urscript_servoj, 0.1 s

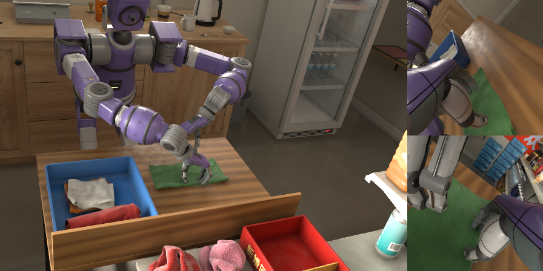R joints 112 -4 -90 45 111 -56 -51, 579 163 15, 0 1 -100, 1 100 1, 39, tips 15 18 124, 21 72 125, 4 72 125, -13 72 121. L joints 108 65 -79 113 104 -56 -54, 477 167 75, 21 0 -98, 1 100 0, 50, tips 15 -14 125, 21 -79 125, 4 -79 125, -13 -79 122. Torso joints 340. Base. Camera 1634 -404 927, -75 41 -52, 39 91 16
servoj([1.9562, -0.0728, -1.5764, 0.7794, 1.9331, -0.9755, -0.8831]) # right
rq_move(152) # right
set_thumb([0.015, 0.018, 0.124]) # right
set_index([0.021, 0.072, 0.125]) # right
set_middle([0.004, 0.072, 0.125]) # right
set_ring([-0.013, 0.072, 0.121]) # right
servoj([1.8837, 1.1389, -1.3797, 1.9727, 1.8150, -0.9851, -0.9355]) # left
rq_move(122) # left
set_thumb([0.015, -0.014, 0.125]) # left
set_index([0.021, -0.079, 0.125]) # left
set_middle([0.004, -0.079, 0.125]) # left
set_ring([-0.013, -0.079, 0.122]) # left
set_torso([0.340])
set_base([0.000, 0.000, 0.0000])

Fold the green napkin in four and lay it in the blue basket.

servoj([1.9513, -0.0728, -1.5750, 0.7766, 1.9343, -0.9728, -0.8883]) # right
rq_move(174) # right
set_thumb([0.015, 0.023, 0.124]) # right
set_index([0.021, 0.067, 0.125]) # right
set_middle([0.004, 0.067, 0.125]) # right
set_ring([-0.013, 0.067, 0.121]) # right
servoj([1.8837, 1.1385, -1.3796, 1.9714, 1.8157, -0.9855, -0.9366]) # left
set_thumb([0.015, -0.014, 0.124]) # left
